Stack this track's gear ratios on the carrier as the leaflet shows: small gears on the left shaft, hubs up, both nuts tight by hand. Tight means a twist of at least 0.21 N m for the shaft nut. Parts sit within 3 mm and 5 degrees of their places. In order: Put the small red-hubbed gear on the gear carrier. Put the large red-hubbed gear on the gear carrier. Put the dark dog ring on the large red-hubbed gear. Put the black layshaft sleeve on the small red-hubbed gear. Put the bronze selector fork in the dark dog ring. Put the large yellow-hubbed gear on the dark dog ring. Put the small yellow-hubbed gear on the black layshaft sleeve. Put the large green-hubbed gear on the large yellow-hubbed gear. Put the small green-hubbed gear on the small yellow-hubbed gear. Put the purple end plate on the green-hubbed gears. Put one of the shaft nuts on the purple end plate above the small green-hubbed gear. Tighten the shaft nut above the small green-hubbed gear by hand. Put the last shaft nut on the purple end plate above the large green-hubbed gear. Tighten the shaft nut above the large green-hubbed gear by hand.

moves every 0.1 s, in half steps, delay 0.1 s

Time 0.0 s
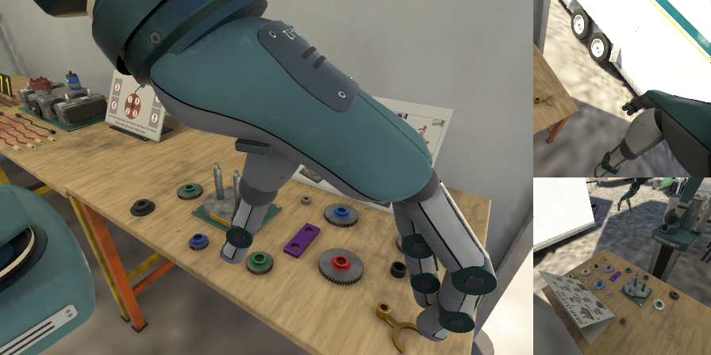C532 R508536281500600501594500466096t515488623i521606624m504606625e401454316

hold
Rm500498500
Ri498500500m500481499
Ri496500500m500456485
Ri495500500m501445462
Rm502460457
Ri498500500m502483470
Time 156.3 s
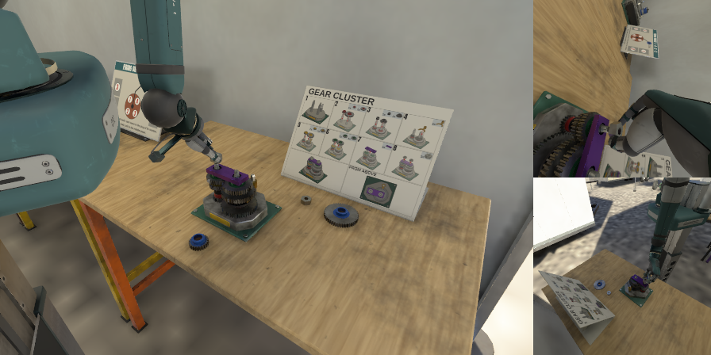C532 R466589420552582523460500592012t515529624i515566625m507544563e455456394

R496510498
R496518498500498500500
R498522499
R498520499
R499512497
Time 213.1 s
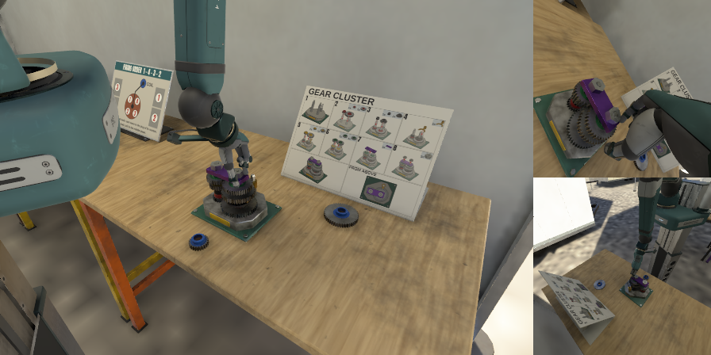C532 R483594405515599495530500595027t516517625i515574625m506544574e474454386

R491500516500488496500i500505500
R489500515500488496500i500507501m500500502
R488500512500488496500i500503500
R488502512500488496500t500503500i500496500
R491502509500490496500t500509499i500491499m500500499
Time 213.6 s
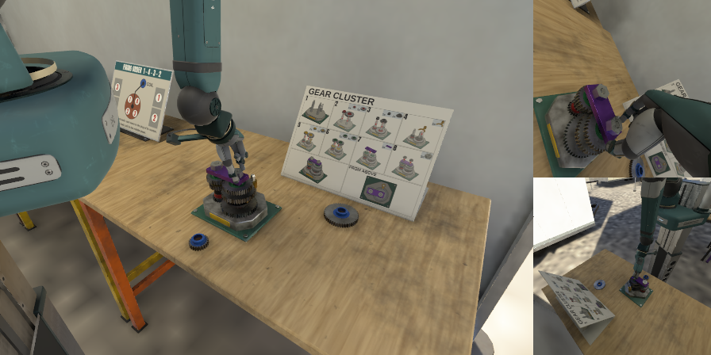C532 R481594409520598496519500598025t515520624i515576626m506544574e471454387

R492500507500492496500t500503500i500496500m499500500
Rt500510498i501491498m500500499
R497500501t500498500i500501500m500500501
Ri500497500
Rt500506499i500495499m500499500
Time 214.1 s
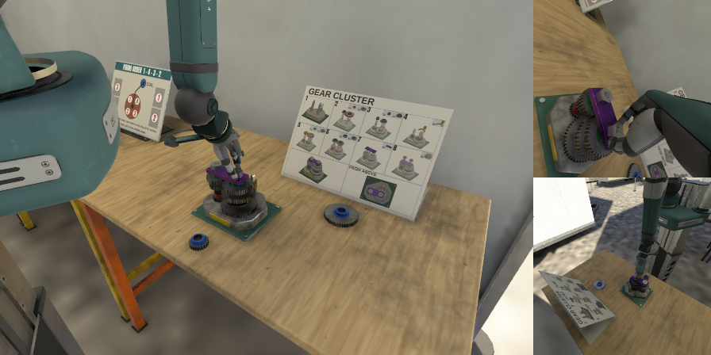C532 R480595411523597497513500599016t515525624i516568625m506544574e470455388

Rt502523493i503478493m500500497
Rt504537485i506466485m500500497
Rt505539482i506464482m500500497
R502498501501510507500t505539482i507463481m500500497
R504498500502520514500m500500497
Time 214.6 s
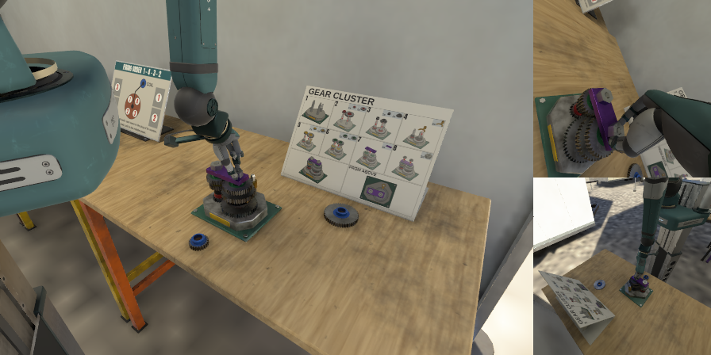C532 R480595411521598497516500599011t514528624i516565624m506543570e470454388

R504498500503526517500m500500497
R504498500504528520500m500500497
R505498498506532520500
R506498496509532519500t508540481m500500497
R506500496509532519500
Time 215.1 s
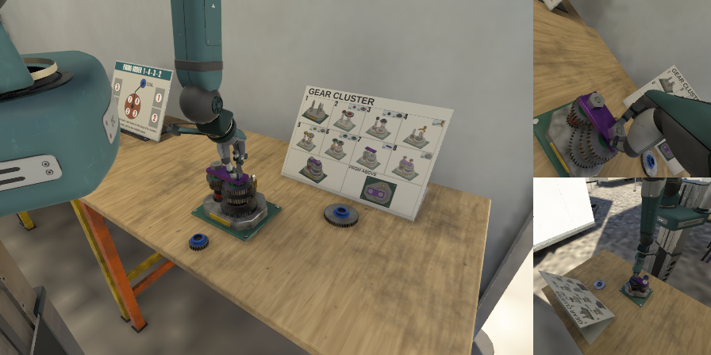C532 R480595411502600499542500591011t512528624i516564624m507544566e472454387

R506500496511532518500
R506500496511532518500t510540481m500501498
R507500494513532519500
R505500494514532517500
R505500494516532518500t513540481m500501499
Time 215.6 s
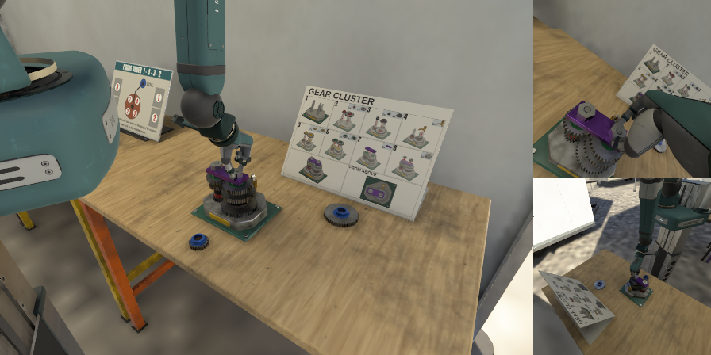C532 R480595411487598512566500575011t509529623i517564624m507544563e474455387

R506500492517532516500
R506502492519530515500
R504502491521530516500
R504502491522530514500t516539481i506464482
R504504491524528515500
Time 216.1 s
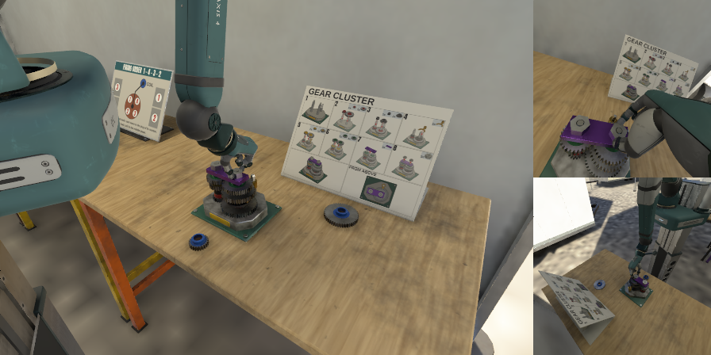C532 R480595411478592533584500554010t508530623i517565625m506545562e476461388

R504504491525528513500
R505504489527526512500t518538482i506463481
R504504491527524512500
R504506491524520511500
R506506492521516507500t519537482
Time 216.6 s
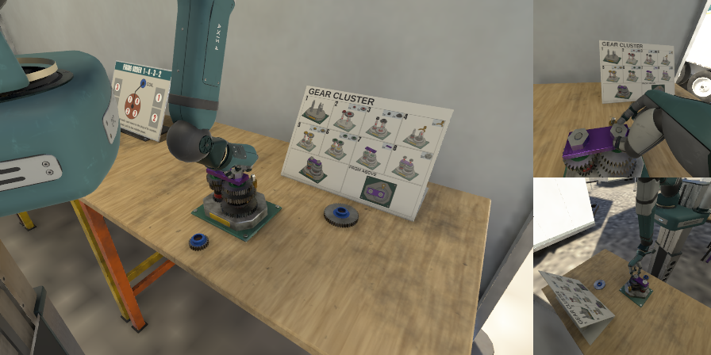C532 R480594410478579557593501535010t507531622i517567626m506545562e479470390

R507506494514510504500
hold
Rt521536482i506460479
hold
Rt515528489i503468486
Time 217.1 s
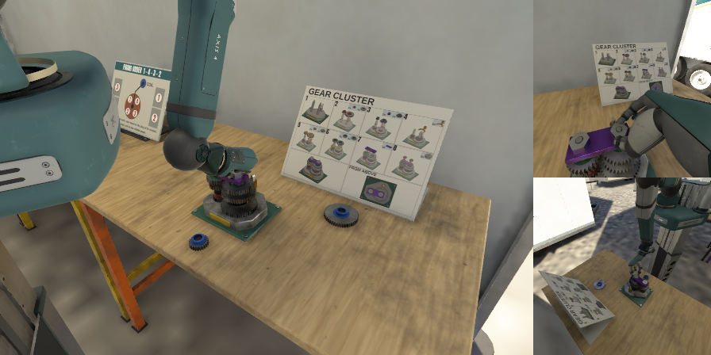C532 R479594410478576561595502533010t508532622i517568626m506545562e479472391

R508502497t506510498i500488497
R508498497t499498500i499501500
R507496499t498496500i498503500
Rt500494500i499505500m500500501
Rt505487501i498511499m500499505
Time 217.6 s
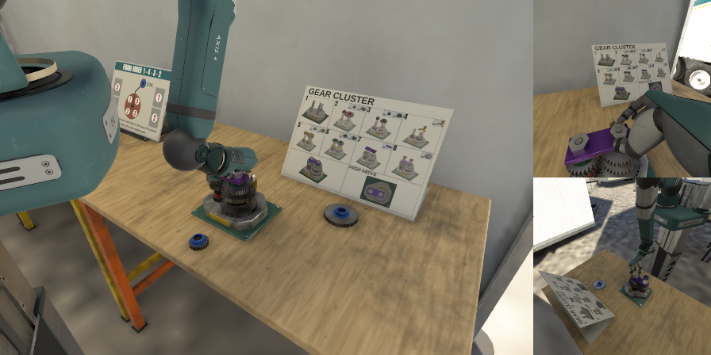C532 R480594410479575562595501532016t507528622i517571626m506545563e479473390

Rt507487502i498506499m500499506
Rt506493502m500500506
Rt504498501i500498500m500500506
Ri500499500m500499505
Rm500499504
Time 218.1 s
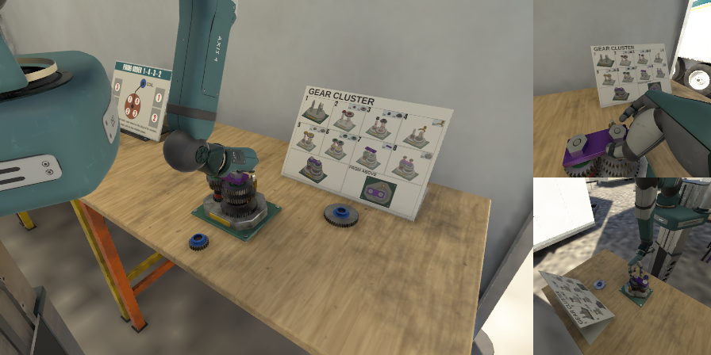C532 R480594410479575563595500531029t514517624i516577625m506544572e480473390

hold
hold
R509474495500502500500t501488500i500512500
R520448489500506500500i500513500
R539436478500512500500t500490500
R555434472500518500500
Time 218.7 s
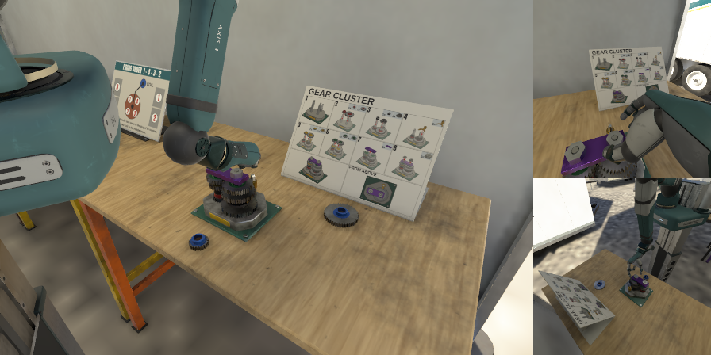C532 R484587408481575563596500528044t515507624i515588626m506543574e482463386

R553444471500516500500
R541460477501514498500
R524480487
hold
hold
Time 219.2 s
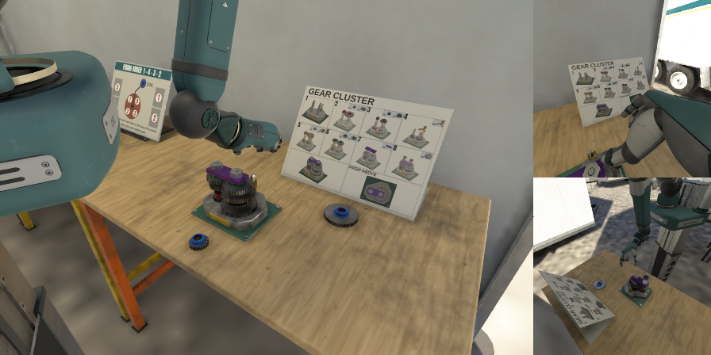C532 R494576403489575565599500517047t515504624i516589625m506543574e486453378

hold
hold
hold
hold
hold
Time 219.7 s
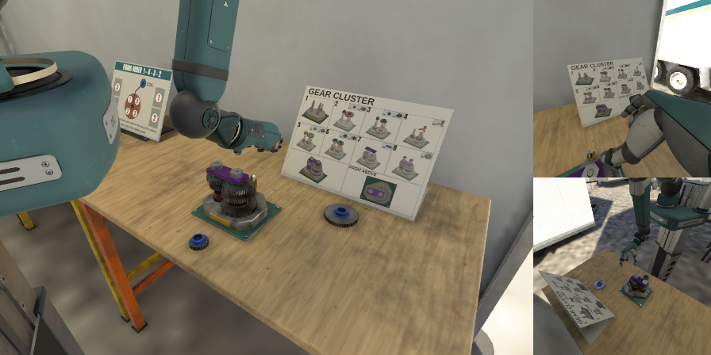C532 R494576403489575565599500517047t515504624i516589625m506543574e486453378

hold
hold
hold
hold
hold
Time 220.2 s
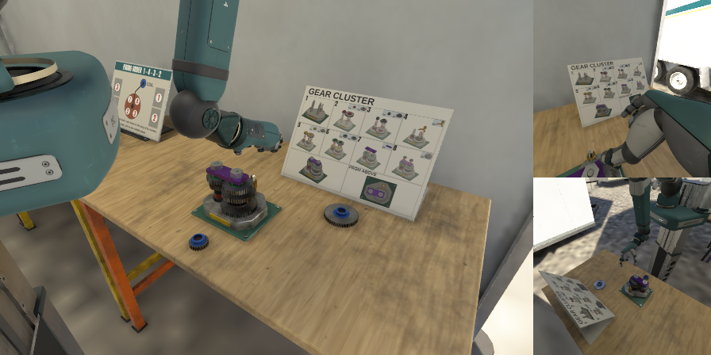C532 R494576403489575565599500517047t515504624i516589625m506543574e486453378

done
